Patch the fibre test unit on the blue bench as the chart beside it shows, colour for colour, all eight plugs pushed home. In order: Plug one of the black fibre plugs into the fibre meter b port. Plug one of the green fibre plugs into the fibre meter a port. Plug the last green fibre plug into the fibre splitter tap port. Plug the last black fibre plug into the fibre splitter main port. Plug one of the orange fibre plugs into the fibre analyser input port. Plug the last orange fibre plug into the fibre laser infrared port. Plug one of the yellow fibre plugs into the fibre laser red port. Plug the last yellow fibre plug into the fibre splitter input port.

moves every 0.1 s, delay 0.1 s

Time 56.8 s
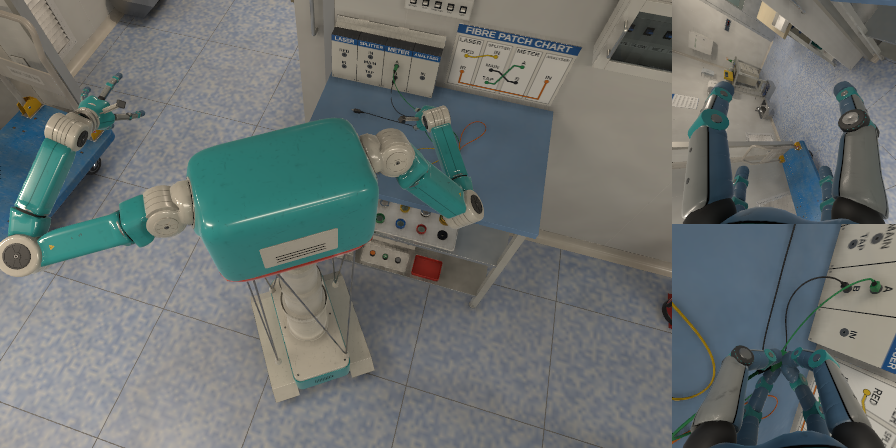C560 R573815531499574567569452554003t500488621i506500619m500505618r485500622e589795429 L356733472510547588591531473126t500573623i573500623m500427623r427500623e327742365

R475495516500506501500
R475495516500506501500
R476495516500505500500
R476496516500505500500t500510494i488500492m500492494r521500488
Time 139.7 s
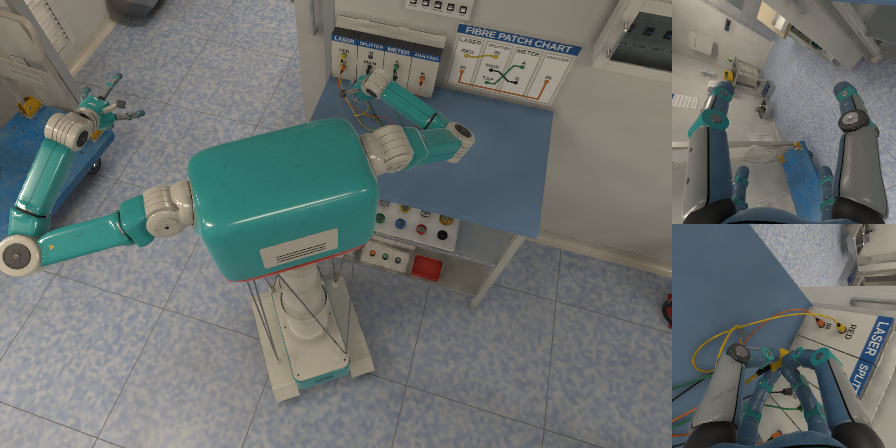C560 R522805555482575563553453570006t500485620i506500616m500505616r487500620e585781477 L356733472510547588591531473126t500573623i573500623m500427623r427500623e327742365

R501496517500519500500
R502497518500519500500
R502497518500519500500
R503498519500519500500
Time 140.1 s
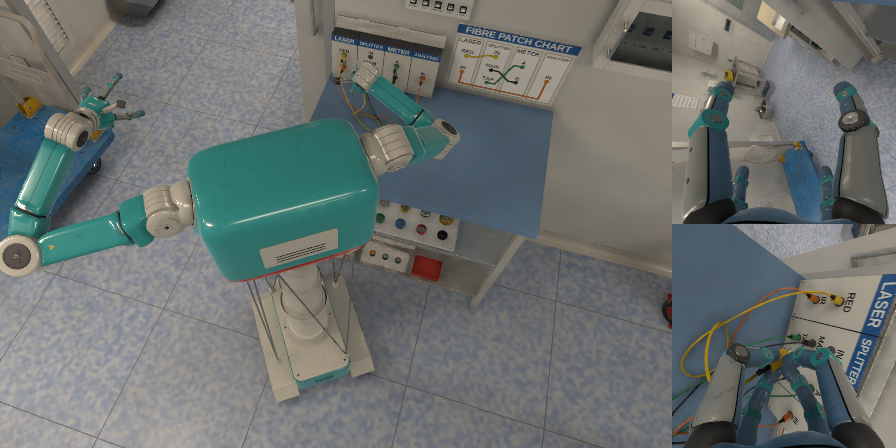C560 R523804562501575566571453553006t500485620i506500616m500505616r487500620e575785484 L356733472510547588591531473126t500573623i573500623m500427623r427500623e327742365

R503498520500519500500
R504499521500518500500
R504500523500517500500e478495516
R505501526500511500500
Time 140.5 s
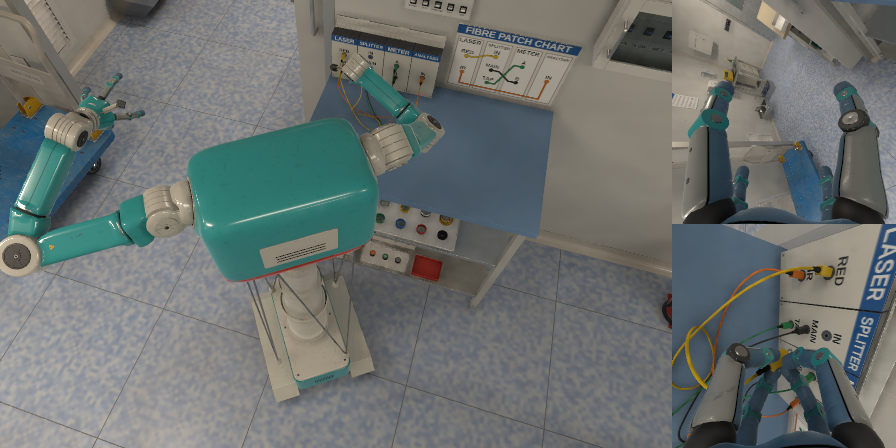C560 R525804571519576563583453531006t500485620i506500616m500505616r487500620e565784491 L356733472510547588591531473126t500573623i573500623m500427623r427500623e327742365

R506502528
R506503524
R505502516t500513493i489500493m500490494r520499487
R502500507t500512494i490500494m500491495r518499488
